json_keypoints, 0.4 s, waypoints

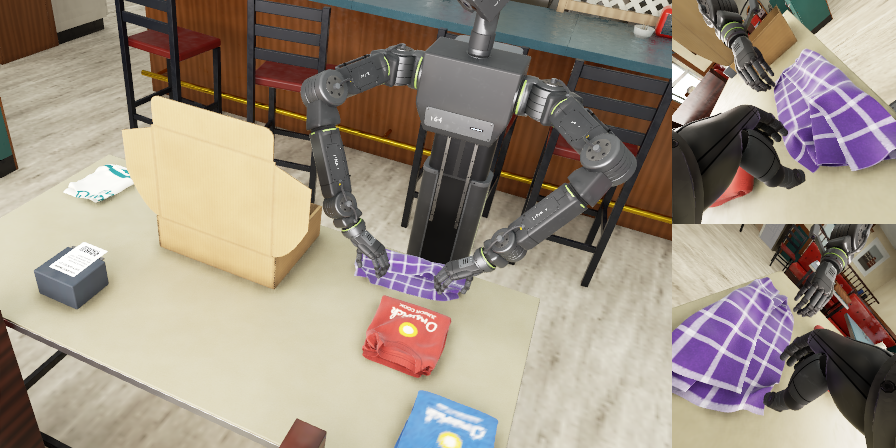R 479 -86 36, 0 4 -100, 1 100 4, 48, tips 12 9 104, 17 70 105, 3 70 105, -10 70 102, -23 72 92. L 450 131 36, 1 -4 -100, -28 96 -4, 51, tips 12 -8 104, 17 -71 105, 3 -71 106, -11 -71 102, -24 -73 92. Base. Camera 1671 240 1031, -77 -28 -58, -40 91 9
{"right": {"points": [479.2, -91.0, 156.3, 478.9, -119.8, 34.9, 479.3, -51.6, 37.9], "thumb": [12.1, 9.0, 104.5], "index": [17.3, 70.0, 105.0], "middle": [2.9, 69.8, 105.5], "ring": [-10.3, 69.8, 102.5], "little": [-23.2, 71.6, 91.7]}, "left": {"points": [448.7, 136.1, 156.1, 439.7, 165.0, 34.7, 459.8, 97.5, 37.6], "thumb": [12.4, -7.5, 104.3], "index": [17.5, -70.6, 105.2], "middle": [3.1, -70.7, 105.6], "ring": [-10.5, -71.1, 102.3], "little": [-23.6, -72.8, 92.1]}, "base": [0.0, 0.0, 0.000]}

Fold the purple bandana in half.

{"right": {"points": [478.8, -91.6, 145.2, 479.8, -120.7, 23.9, 478.6, -52.3, 26.8], "thumb": [12.1, 8.6, 104.5], "middle": [2.3, 70.0, 105.9], "ring": [-10.3, 70.0, 102.5], "little": [-23.8, 71.0, 91.8]}, "left": {"points": [450.1, 122.0, 145.1, 440.1, 150.1, 23.7, 463.2, 83.9, 26.7], "thumb": [12.6, -7.6, 104.3], "index": [17.5, -70.7, 105.1], "middle": [3.2, -70.8, 105.6], "ring": [-10.7, -70.6, 102.1], "little": [-23.4, -72.3, 92.1]}, "base": [-0.1, 0.0, 0.000]}
